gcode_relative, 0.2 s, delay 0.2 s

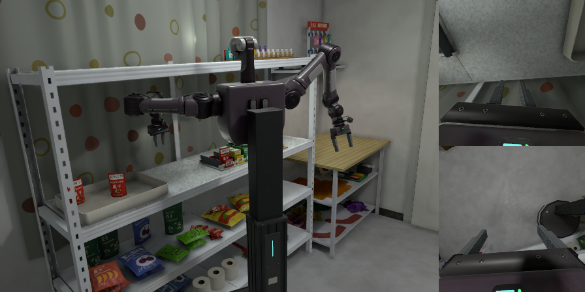R 72 -591 126, -29 -9 -95, -20 98 -4, 110. L 490 366 182, 30 -5 -95, -16 98 -10, 32. Base. Camera -1351 656 633, 91 -32 -26, -35 -94 -5

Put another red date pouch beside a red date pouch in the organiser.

T2 G91 G1 X-8.0 Y34.3 Z0.6 A0.2 B-0.3 C7.9 S31.8
